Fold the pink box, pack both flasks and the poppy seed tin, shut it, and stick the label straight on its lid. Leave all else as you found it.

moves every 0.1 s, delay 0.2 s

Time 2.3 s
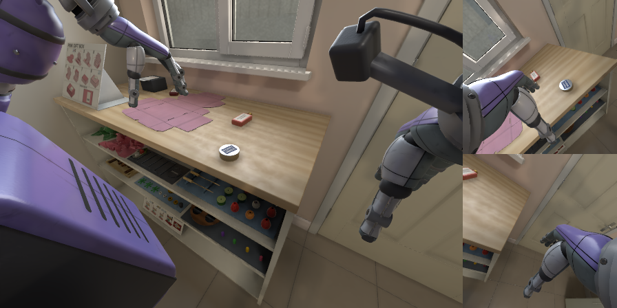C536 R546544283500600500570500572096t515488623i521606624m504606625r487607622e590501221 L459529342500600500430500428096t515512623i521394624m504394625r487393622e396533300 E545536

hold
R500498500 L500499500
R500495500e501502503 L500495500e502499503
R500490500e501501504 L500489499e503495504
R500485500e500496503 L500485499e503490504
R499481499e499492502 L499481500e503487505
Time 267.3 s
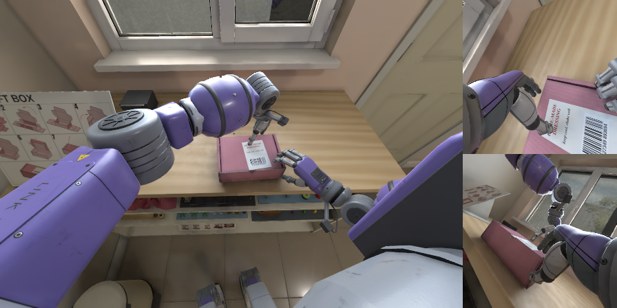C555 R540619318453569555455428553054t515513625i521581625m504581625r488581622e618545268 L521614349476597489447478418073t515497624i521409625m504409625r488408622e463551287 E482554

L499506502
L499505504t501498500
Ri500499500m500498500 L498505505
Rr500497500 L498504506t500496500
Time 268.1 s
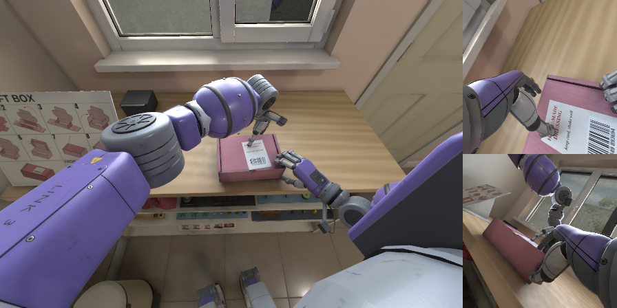C555 R540620318453569556456427552055t515512625i521582625m504583626r488584622e618547268 L521616352476596488447476418080t518504624i521409625m504409625r488408622e467551287 E482554

Ri500498500r500495499 Lt496486501
Rm500497499 Lt495485501
Rm500496499 Lt495484501
Lt494482500
R500503500r500495500 Lt494481500
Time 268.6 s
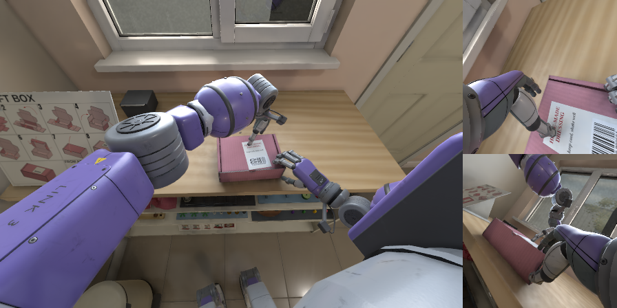C555 R540620318453569556456427552054t515512625i521581625m504582625r487583621e618547268 L521616353476596488447477418080t517504624i521409625m504409625r488408622e469551287 E482554

R500505500 L499505504502500499500t495481500
R500506500 L499508504t497482500
R501507500 L499509504502501499500
R501507501 L498510505503501499500t498481500
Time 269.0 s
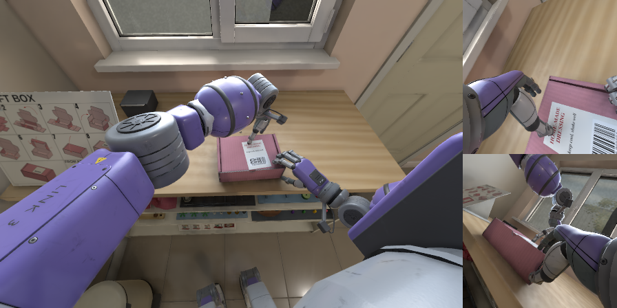C554 R540620318453568556456427552055t515512625i521581625m504582625r487583621e618548268 L522615353476596488448477418076t514500624i521409625m504409625r488408622e469551287 E482554

R500507501r501494500 L498509507504501499500t499480500
Rm500495500r501493500 L498509508505501498500
Ri501497500m500494500 L498509510505501498500t500478500
Rr501492500 L498508510505501498500t500476500
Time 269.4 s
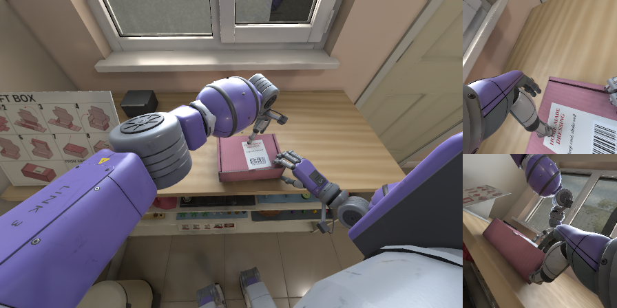C554 R540621318453568557456426551055t515512625i521582625m504583625r487584621e618549268 L522616354476596489447478418079t513503624i521409625m504409625r488408622e470551287 E482554

L498508510505501498500t499474500
Rm500494500r501492500 L498508511506500498500t499473500
Rm500493500r501491500 L498508511506500499500t499471499
L498508510505501499500t499470499
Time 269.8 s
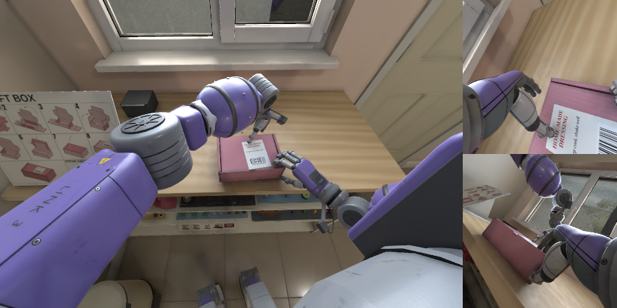C554 R540621318453567557456426551055t515512625i521582625m504582625r487583622e618549268 L522615356476597492447480417080t515504624i521409625m504409625r488408622e470551287 E482554

Lt500469499
Ri500497499m501493499 Lt500469498
Rr501491499 Lt500469498
Lt501469498
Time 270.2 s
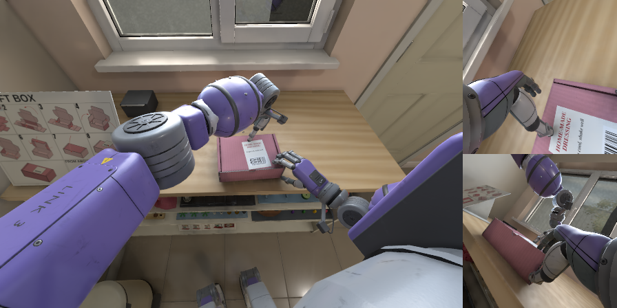C554 R540620318453567557456426551054t515512625i521581625m504582626r488583622e618549268 L522615357475597493447481417077t514501624i521409625m504409625r488408622e471551287 E482554

R500503497 L498504506t501485500i500506500m500506500r500505500
R500496491i499498500r500491499 L498493506t502486500i500512500m500511500r500510500
R493492486i499498501 L499484500503504497500t502484500i500512500m500512500r500511500
R480491485i500501501 L502481487502510497500t501487500i500512500m500512500r500511500
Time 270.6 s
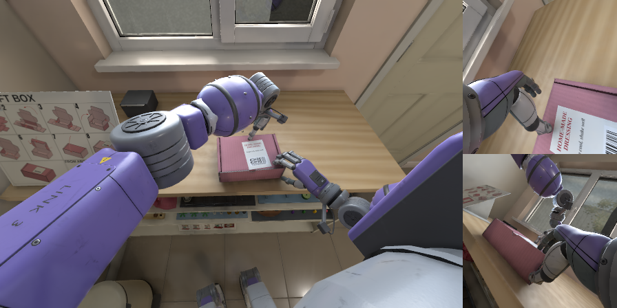C555 R540619316453568556456427552052t515512625i521579625m504579625r488580622e618547267 L522613357476597494447482417060t514490624i521415625m504415625r488413622e470550286 E482554

R470492486m500503500 L503487477501514497500t500490500i500512500m500512500r500512500e467498504
R466494488i500502500m499505501r500505501 L504494473500516496500t500491500i500511500m500511500r500512500
R465496490m499505501r500507501 L504498472498517497500t501494499i500504499m500502499r500508500
R464497492500501500500i500501500r500507500 L504498471498517497500t500502500i500501500m500502500r500502500
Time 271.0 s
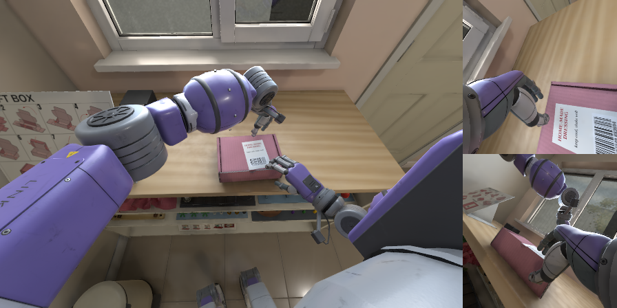C555 R529616310453569555456428553052t515512625i521580626m504578625r488575621e617551266 L523607349479598500432486428031t515476624i521431625m504430625r488428622e456550288 E482554

R465498494500503500500m500501500e487534494 L505498471498517497500t500499500i500501500m500502500r500502500
R466499498500506500500e483538494 L505499471498517497500t501490498i500507499m500505499
R468500504501508500500 L505499472498517497500t500500501i500501500m500502500
R469501507501509501500 L505499473498517497500t500496500i500502500m500502500
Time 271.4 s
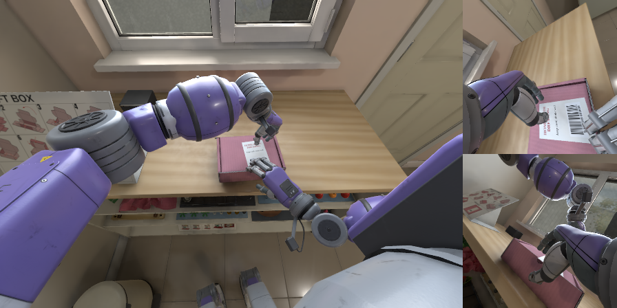C555 R513615308456569558458428555054t515512625i521581626m504581626r488582621e612566263 L525606337484599503415488448024t515472624i521434625m504433625r488432622e448552287 E482554

R468501508501510501500 L505498473498517497500t501487496i500508498m500505499
R468501509501510501500 L505499472499517497500t500502500i500499500m500499500
R476503507501507500500 L504502479499513498500t499506501
R488507503501504500500 L503508490499507499500m500497501
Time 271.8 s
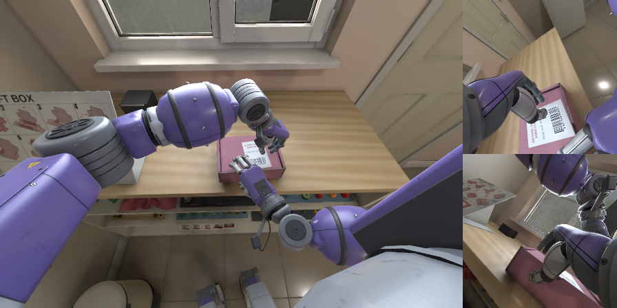C555 R500615312464567565468426559054t515512625i521581626m504581626r488582621e599584259 L528605325489599505405491472010t516463622i521440624m504437624r488433622e442554286 E482554

R498510500 L502512498i500498501
R501512500 L501514499
R501511500 L500514500e501503499
R500511499 L499514500
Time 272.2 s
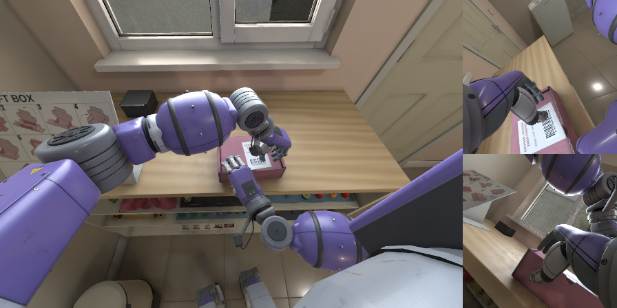C555 R497619312466567567470425559054t515512625i521581626m504581626r488582621e594589257 L529610322490599505403492478024t515473624i521434625m504434625r488433622e442557285 E482554

R500509499 L499510500
L497508499i500499500
R500505501 L494507500
Ri500497500m501496500 L492507499i501498501
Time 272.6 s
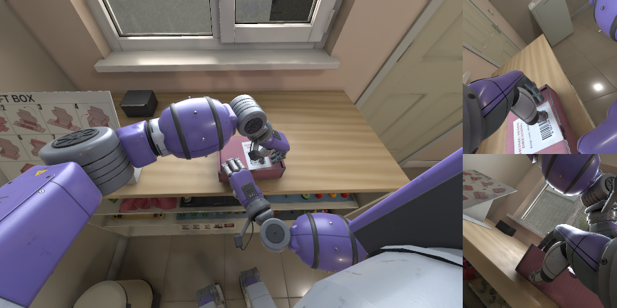C555 R497621312466566567470425559057t515512625i521583626m504584625r488582621e593589257 L529612323491599506403493478024t515473624i521435625m504434625r488433622e442558285 E482554

Ri500496500m501495500 L492507499
L492508500
Rm500494500 L491508500
Ri500495500m500493500 L490508499
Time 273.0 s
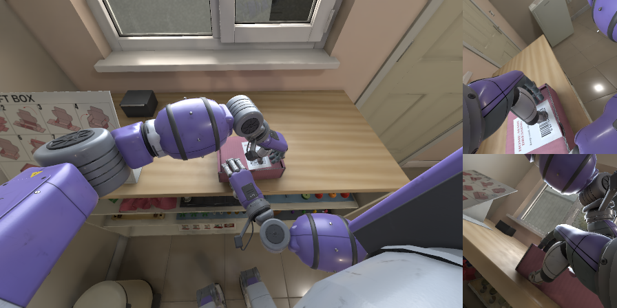C555 R497621312466566567470425559057t515512625i521583626m504584625r488582621e593590257 L527612322492600506403494478026t515473624i521430626m504434625r488433622e440558284 E482554

L491509500i500506499
Ri500494499m501492499 L493509500i500509499
Rm501492499 Li500511498
Rm501491499 Li500512498
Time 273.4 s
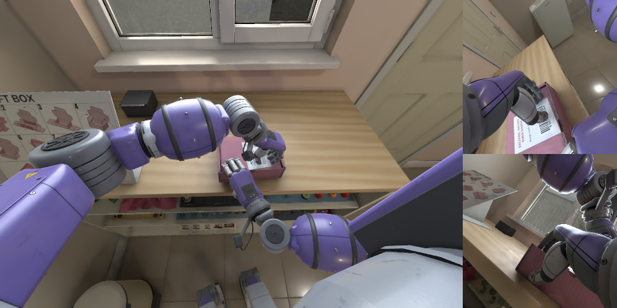C555 R497621313466565567470424558056t515512625i521583626m504584625r488582621e593590257 L526612322493600506403495478028t515473624i521426626m504434625r488433622e439558284 E482554

Ri500494500 Li500513498
L494508500
Rm500491499 L492508500i499509498
L490508500
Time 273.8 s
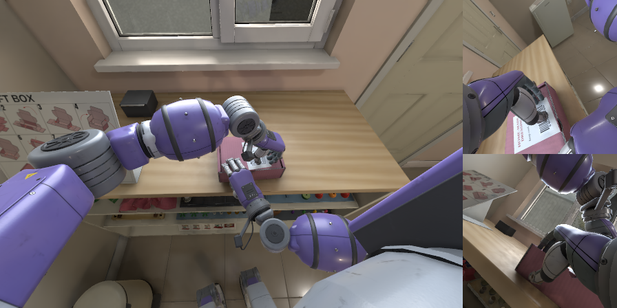C555 R497621313466565568470424558055t515512625i521582625m504583625r488582621e593590257 L526612322493600506403494478025t515473624i521433626m504434625r488433622e439558284 E482554

Rm500490500 L489508500
L489508501i500511498
Rm500490499 L488508501i500514497
Rm500490499 L488509501i500516497
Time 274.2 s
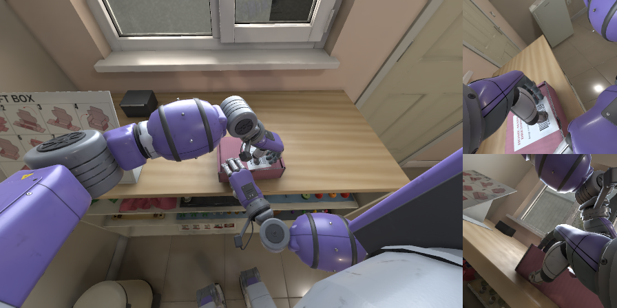C555 R496621313466565568470424558055t515512625i521581625m504583626r488582621e593590257 L524612322493600506403494478027t515473624i521428626m504434625r488433622e437558284 E482554

L487509501i499518496
Ri499494500m500489499 L488509500i499521495
Rm500489498 L489509501i499523494
Li499526493
